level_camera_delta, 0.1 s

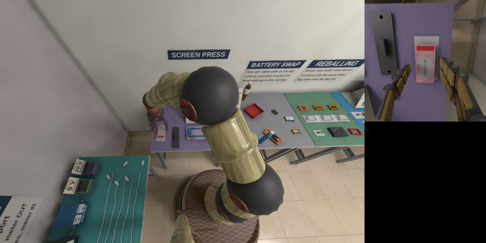R -140 740 409, 1 100 0, -100 1 -6, 64. Camera 1504, 0 85 53, 100 0 0

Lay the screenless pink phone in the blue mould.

R501503499500500501500
